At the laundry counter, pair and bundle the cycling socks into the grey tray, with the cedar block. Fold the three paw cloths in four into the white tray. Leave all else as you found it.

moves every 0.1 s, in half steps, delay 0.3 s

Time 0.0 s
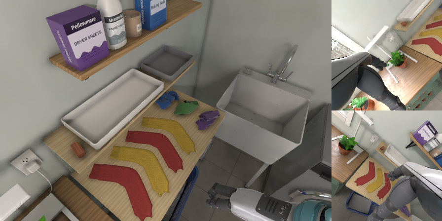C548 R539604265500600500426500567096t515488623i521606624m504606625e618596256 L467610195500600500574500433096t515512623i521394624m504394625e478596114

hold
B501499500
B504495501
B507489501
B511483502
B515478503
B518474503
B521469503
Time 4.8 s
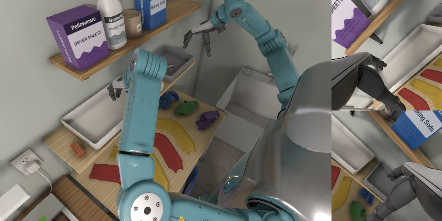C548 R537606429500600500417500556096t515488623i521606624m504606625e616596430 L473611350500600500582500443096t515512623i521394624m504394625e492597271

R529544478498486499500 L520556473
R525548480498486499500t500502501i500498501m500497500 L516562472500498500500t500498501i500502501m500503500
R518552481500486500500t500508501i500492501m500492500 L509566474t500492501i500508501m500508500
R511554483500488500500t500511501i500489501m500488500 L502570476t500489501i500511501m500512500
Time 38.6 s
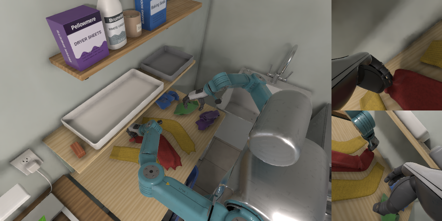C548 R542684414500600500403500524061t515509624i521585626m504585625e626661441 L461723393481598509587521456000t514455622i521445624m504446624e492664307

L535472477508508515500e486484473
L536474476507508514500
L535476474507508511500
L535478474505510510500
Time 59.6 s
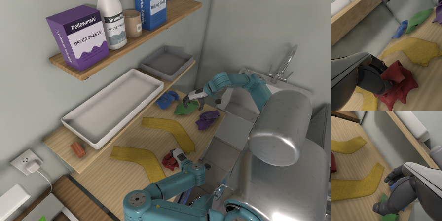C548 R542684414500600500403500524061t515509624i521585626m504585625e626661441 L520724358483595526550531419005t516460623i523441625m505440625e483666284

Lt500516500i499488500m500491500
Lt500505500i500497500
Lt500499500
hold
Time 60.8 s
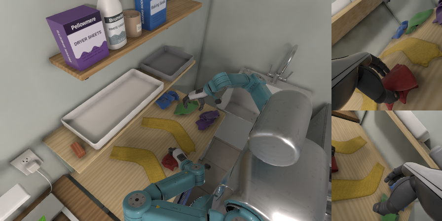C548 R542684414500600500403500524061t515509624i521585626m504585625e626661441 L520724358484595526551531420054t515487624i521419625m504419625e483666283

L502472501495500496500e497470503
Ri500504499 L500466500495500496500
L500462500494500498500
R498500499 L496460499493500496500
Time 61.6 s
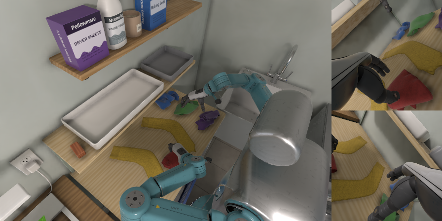C548 R542684414500600500403500524096t515488623i521606624m504606626e626661441 L519712357488597520552523418054t515487624i521419625m504419625e482657283

R487506476502504501500 L462476470494498498500t500495500i500505500m500505500
R486508473 L456480465494498498500t500495500i500505500m500505500
R485508471500504500500 L453482463495498496500t500496500i500505500m500505500
R485508469500504500500 L451484461495498496500t500496500i500504500m500504500
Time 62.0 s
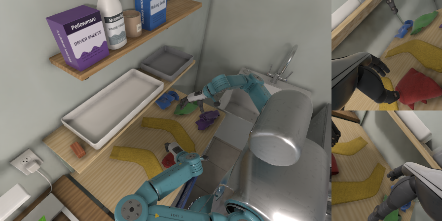C548 R540685411500600500403500525096t515488623i521606624m504606626e623661441 L514706353490598515553518417051t515486624i521421625m504420625e481650275

R485508469500504500500 L451484461495498496500e511484428
R483510470500504500500 L451482461494498498500t500495500i500503500m500502500
R485510469500506500500 L454484461494498498500t500500501i500501500m500501500
R484510466500506500500 L454486461495498496500t500497500i500503500m500502500
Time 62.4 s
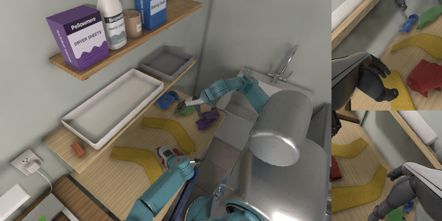C548 R537687404500600500404500528096t515488623i521606624m504606626e616663441 L504702345492599512554514417040t515481624i521427625m504426625e481647259

R483514462500506500500 L456488462495498496500t500501500i500499500m500499500
R480516459500506500500 L456490462494498498500m500499500
R475518455500506500500 L459492462494498498500t500501500m500499500
R475518452500508500500 L461494462495498496500
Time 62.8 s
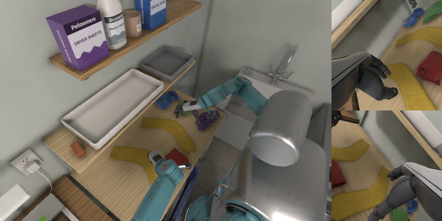C548 R534689397500600500405500532096t515488623i521606624m504606626e608664439 L494699336495600508556510418035t515478624i521429625m504428625e484645245

R475520450500508500500 L462496465497498497500
R473522448500508500500 L464496465497498497500
R472524447500510500500e441492468 L464496465496498499500e520500467
R473524445500510500500e445474472 L463498463496498499500
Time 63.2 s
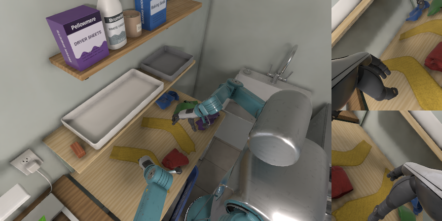C548 R529693387500600500407500537096t515488623i521606624m504606626e596666435 L485697328497600504557505418037t515479624i521427625m504427625e489646234

R475520450500508500500e451470471 L466498466497498497500
R478518455500506500500e456474471 L471498470497498497500
R481516463499506502500e465476476 L475498476497498497500
R486512473499506502500e473486480 L481500482
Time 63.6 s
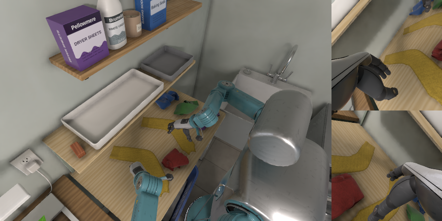C548 R523698376500600500410500544096t515488623i521606624m504606626e583664428 L478697320498600502558502419037t515479624i521427625m504427625e493646227

R490508481 L486498488497500500500
R495506488500502500500 L491498492
R497502495 L495500496
R498500499
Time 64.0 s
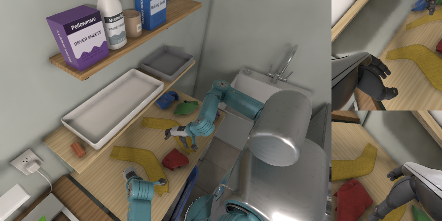C548 R519701369500600500412500548096t515488623i521606624m504606626e575660422 L473696315500600500559500419037t515479624i521427625m504427625e495648223

hold
hold
R501506498500502500500
R501512496500506500500e494492495
R501520490500510500500e488486490
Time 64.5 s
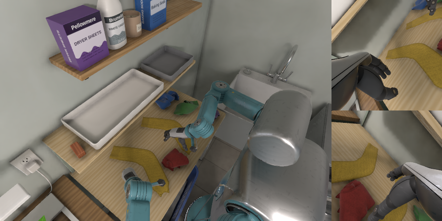C548 R518702367500600500412500548096t515488623i521606624m504606626e573660421 L472696314500600499559500419037t515479624i521427625m504427625e496648222

R500526487500514500500e483494483
R500534484500518500500e480500478
R501540483500520500500e477500475
R503542484500518500500e478506473
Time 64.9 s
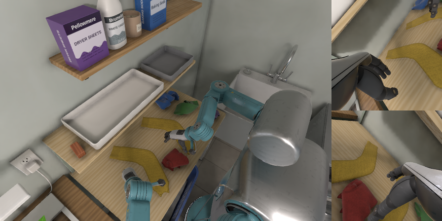C548 R518705366500600500415500553096t515488623i521606624m504606626e572659420 L472696314500600499559500419037t515479624i521427625m504427625e496648222

R502540486500518500500e480506475
R500538487500514500500e483500477
R499536492500510500500e487504484
R501532496
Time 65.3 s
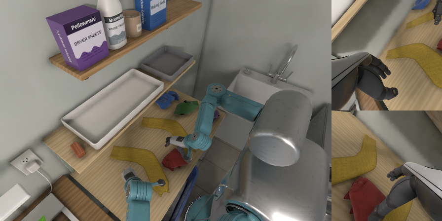C548 R519713363500600500423500564096t515488623i521606624m504606626e567659414 L472696314500600499559500419037t515479624i521427625m504427625e496648222

R501530498
R500528500
R501530498
R501526498
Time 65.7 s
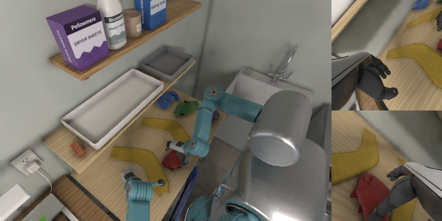C548 R519721361500600500428500569096t515488623i521606624m504606626e564661411 L472696314500600499559500419037t515479624i521427625m504427625e496648222

R500522500
R500516500
R500510500
hold
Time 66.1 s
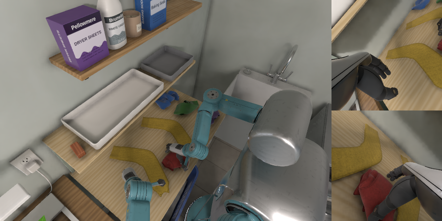C548 R519727361500600500427500569096t515488623i521606624m504606626e564664410 L472696314500600499559500419037t515479624i521427625m504427625e496648222

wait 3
R500502500
hold
R500502500
R500502500
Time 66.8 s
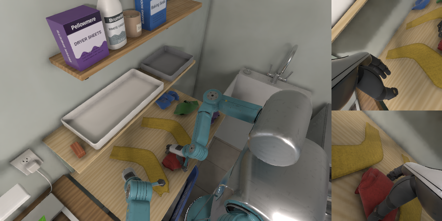C548 R519729361500600500428500569096t515488623i521606624m504606626e564665410 L472696314500600499559500419037t515479624i521427625m504427625e496648222

hold
R500502500t500500499
R500502500
R500502500t500502501i500498501m500498500
R500502500t500506503m500499500
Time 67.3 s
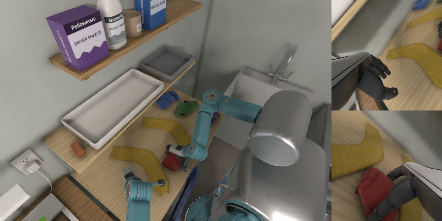C548 R519729361500600500428500569096t515488623i521606624m504606626e564665410 L472696314500600499559500419037t515479624i521427625m504427625e496648222

R500502500t500504502i500499500m500499500
Ri500498501
Rt500509502i500495501m500497500
R500502500t500518503i500490502m500493500
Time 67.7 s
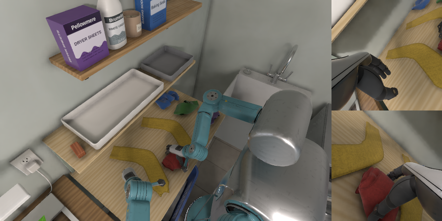C548 R519729361500600500428500569096t515490623i521604625m504605626e564666410 L472696314500600499559500419037t515479624i521427625m504427625e496648222

Rt500523503i500487503m500492501
R500502500t500515501i500492501
R500502500t500503500i500498500m500498500
Rt500494499i500504499m500501500
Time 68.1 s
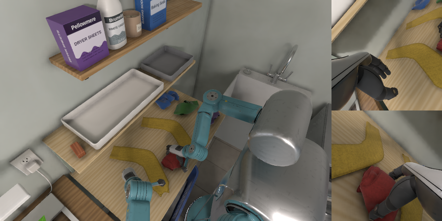C548 R519730361500600500427500569085t515499626i521597627m504602625e564666410 L472696314500600499559500419037t515479624i521427625m504427625e496648222

R500502500t500492499i500505499
R500502500t500492499i500505499m500502500
R500502500t500493499i500504499m500502499
R500502500t500494499i500503499
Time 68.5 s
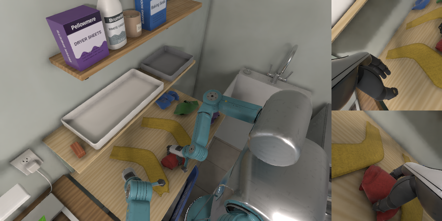C548 R519730361500600500428500569070t515510627i521591628m504597626e564666410 L472696314500600499559500419037t515479624i521427625m504427625e496648222

R500502500i500502499
R500502500t500497499i500502499m500501500
R500502500
R500504500
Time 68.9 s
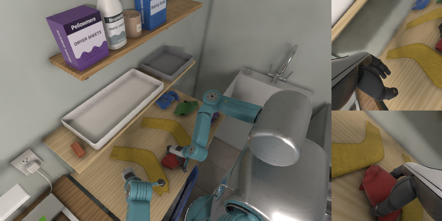C548 R519730361500600500428500569082t515501626i521597626m504599625e564666409 L472696314500600499559500419037t515479624i521427625m504427625e496648222

R500504500
R500504500
hold
R500504500
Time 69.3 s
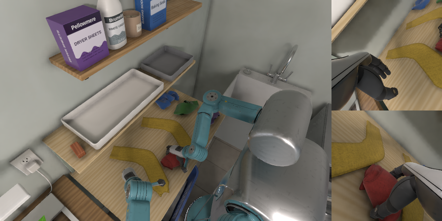C548 R519731361500600500428500569087t515498625i521598625m504600625e564666409 L472696314500600499559500419037t515479624i521427625m504427625e496648222

Rt500501500i500499500m500499500
Rt500503500i500497500
Rt500505501i500496501m500498501
Rt501512501i500492501m500495500
Rt501521500i499487501m500491500
Rt502532498i499481500m500487500
Rt502535495i499479499m500487500
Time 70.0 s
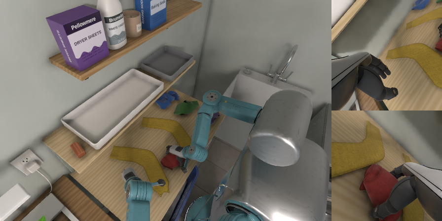C548 R519731361499600501428499569084t515499625i521596626m504600625e564667409 L472696314500600499559500419037t515479624i521427625m504427625e496648222

Rt502528493i500481497m500486499
Rt501516494i500482496m500485498
R503504500t500501499i500492498m500492499
Rt499482504i500508501m500503501
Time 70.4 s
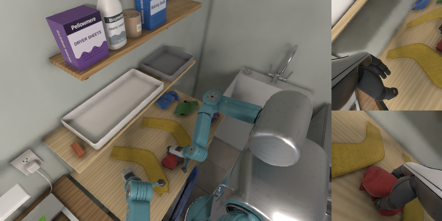C548 R519731361500600500428500569041t516527624i520579626m504587625e564666409 L472696314500600499559500419037t515479624i521427625m504427625e496648222

Rt498471504i501517501m500511501
R500500500t499472503i501519501m500511501
Rt499476501i501514500
Rt500482499i500505500
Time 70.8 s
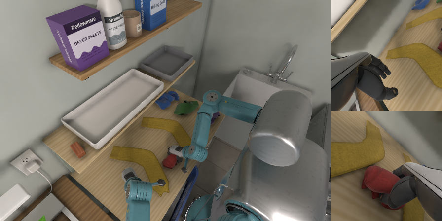C548 R519731361500600500427500569024t516534621i520569624m504576624e564667409 L472696314500600499559500419037t515479624i521427625m504427625e496648222

Rt500488499i500500501
Rt500499500i500497500m500498500
Rt500505501i500496500m500497500
Rt500507501
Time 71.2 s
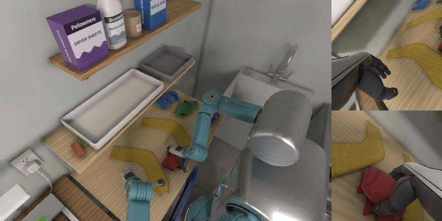C548 R519731361500600500427500569068t515504624i521588625m504586625e564666409 L472696314500600499559500419037t515479624i521427625m504427625e496648222

Rt500506500i500498500
Rt500505500
Rt500505500
R499504502t500503500i500498500m500499500
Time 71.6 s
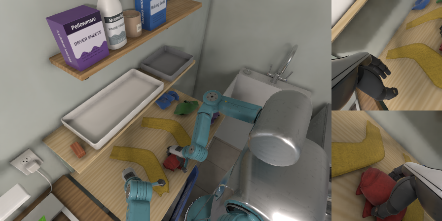C548 R519731361500600500427500569067t515503624i521585625m504584625e564666409 L472696314500600499559500419037t515479624i521427625m504427625e496648222

Rt501508500i500495500m500497500
Rt501515499i500490499m500494499
Rt502528497i499482498m500490499
Rt502532494i499479496m500487498
Rm500489499
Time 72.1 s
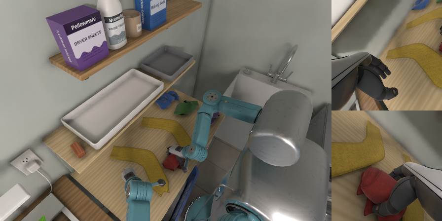C548 R519731361500600500427500569058t515509624i521581625m504582625e564666409 L472696314500600499559500419037t515479624i521427625m504427625e496648222

Rt500508498i500492498m500491499
Rt500498502i500497501m500495501
R500502500t499495502i500499501
R500504500t499495502
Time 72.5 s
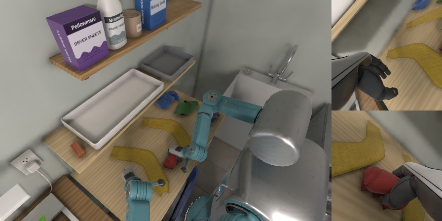C548 R519732361500600500428500569014t516537620i520563623m504568623e564667409 L472696314500600499559500419037t515479624i521427625m504427625e496648222

Ri501499501m500498501
Rt500495502i501500501
R503504500
Rt500495501i500503500m500502500
R501504498t499492501i500507500m500507500
Rt499489501i500510500m500510500
Rt499489501i500509500m500509500
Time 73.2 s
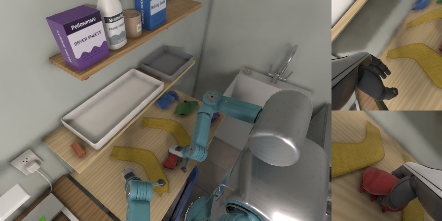C548 R519731361500600500428500569019t516530623i521563625m504564625e564666409 L472696314500600499559500419037t515479624i521427625m504427625e496648222

Rt500490501
Rt500491501m500502500
Rt500492501
R503504500t500498501i500499500m500498500
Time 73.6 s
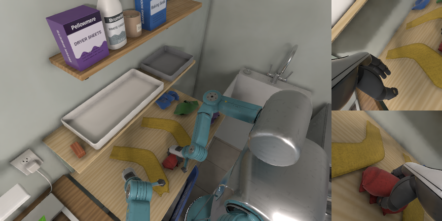C548 R519731361500600500428500569035t515524623i521573625m504574625e564666409 L472696314500600499559500419037t515479624i521427625m504427625e496648222

Rt501503500m500499500
Rt501513498i500493499m500496499
R500502500t502521495i499488498m500494498
R499502502t502526493i499484497m500492498
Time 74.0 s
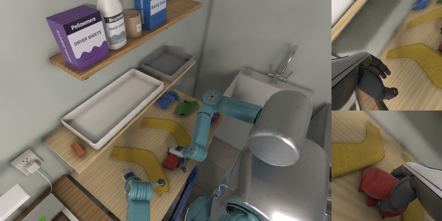C548 R519731361500600500428500569042t515519624i521575625m504575625e564666409 L472696314500600499559500419037t515479624i521427625m504427625e496648222

R499502502t502524492i499484496m500491498
R500502500t501513496i500490497
R500502500t500505499i500494499m500496500
R500504500t500500501i500497500m500498501
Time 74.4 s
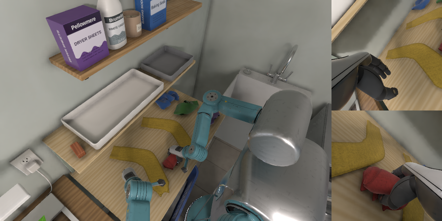C548 R519731361500600500428500569015t516537621i520565623m504569624e564666409 L472696314500600499559500419037t515479624i521427625m504427625e496648222

R500506500t500498502i500498501m500499501
Rt499497502i500500501
Rt499496502
hold
R503506500t500496501i500501500
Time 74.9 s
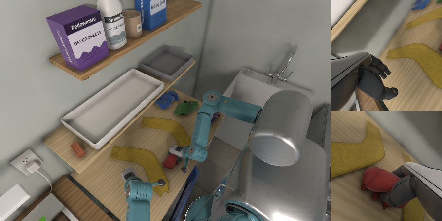C548 R519731361499600500428499569010t516538622i520562624m504565624e564667409 L472696314500600499559500419037t515479624i521427625m504427625e496648222

R503504500t499493502i501501501m500499501
Rt500497501m500501500
Rt500502500i500497500m500499500
Rt500507498i500494498m500498499
Rt500508498i500493498m500497499
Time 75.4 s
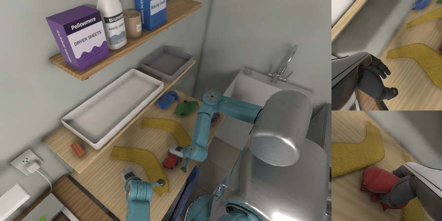C548 R519731361500600500428500569015t516535623i521565625m504565625e564666409 L472696314500600499559500419037t515479624i521427625m504427625e496648222

Rt501515495i499489496m501495498
R500502500t502522491i499485495m501492497
Rt503526488i499482493m501491497
R500504500t503525488i499482493m500491497
Rt503526487i499482492
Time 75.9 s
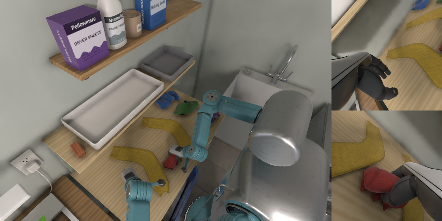C548 R519731361500600500428500569009t516538622i521561624m504563624e564666409 L472696314500600499559500419037t515479624i521427625m504427625e496648222

Ri499481492m500491496
Rt503525488i500481493m500491497
hold
Rt504526487
Rt504527487i501480492m501490496
hold
Rt503527486
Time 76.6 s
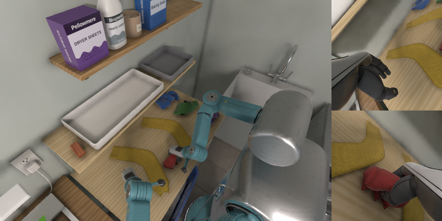C548 R519731361500600500428500569004t516541622i519560624m504561624e564667409 L472696314500600499559500419037t515479624i521427625m504427625e496648222

Rt503527486
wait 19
R500500500500500500500
R500498500
R499496502
R500486503498498499500
R499476504498496499500
